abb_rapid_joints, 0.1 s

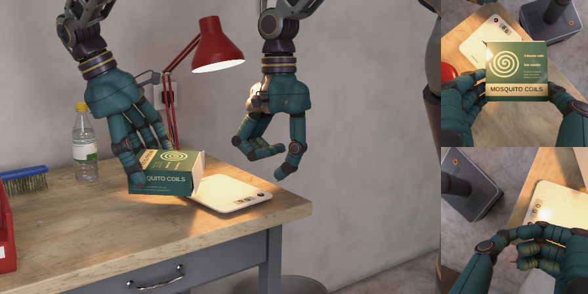R joints -34 76 -6 74 -6 47 -6, 613 257 90, -16 2 -99, 71 70 -10, 0, tips 0 0 232, 37 18 173, 0 18 173, -37 18 173. L joints 45 59 13 59 -14 71 -49, 651 576 123, -13 -39 -91, -95 33 -1, 144, tips 0 92 232, 37 -80 234, 0 -80 234, -37 -80 234. Torso joints 239. Camera -719 715 578, 93 -22 -29, -23 -97 -1
T_ROB_R: MoveAbsJ [-33.9,76.0,-6.3,74.4,-6.2,47.5,-6.1], vmax, fine, tool0;
T_ROB_R: g_MoveTo 0.0;
T_ROB_R: Set_thumb [0.0,-0.2,231.8];
T_ROB_R: Set_index [36.8,17.6,173.1];
T_ROB_R: Set_middle [0.0,18.0,173.4];
T_ROB_R: Set_ring [-36.8,17.6,173.1];
T_ROB_L: MoveAbsJ [44.8,59.1,13.2,58.9,-14.2,70.6,-49.5], vmax, fine, tool0;
T_ROB_L: g_MoveTo 144.4;
T_ROB_L: Set_thumb [0.0,92.4,231.9];
T_ROB_L: Set_index [36.8,-80.4,234.2];
T_ROB_L: Set_middle [0.0,-80.3,234.2];
T_ROB_L: Set_ring [-36.8,-80.1,234.2];
Set_torso [239.5];

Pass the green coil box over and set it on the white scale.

T_ROB_R: MoveAbsJ [-39.7,74.8,-6.3,77.8,-11.9,46.9,-10.9], vmax, fine, tool0;
T_ROB_R: Set_thumb [0.0,-0.2,232.2];
T_ROB_R: Set_index [36.9,17.8,172.9];
T_ROB_R: Set_middle [0.0,18.2,173.7];
T_ROB_R: Set_ring [-36.9,17.8,172.9];
T_ROB_L: MoveAbsJ [42.7,60.4,14.7,58.0,-18.8,73.4,-54.0], vmax, fine, tool0;
T_ROB_L: g_MoveTo 129.9;
T_ROB_L: Set_thumb [0.0,84.0,232.7];
T_ROB_L: Set_index [36.9,-75.4,234.4];
T_ROB_L: Set_middle [0.0,-75.3,234.4];
T_ROB_L: Set_ring [-36.9,-75.0,234.4];
Set_torso [240.5];
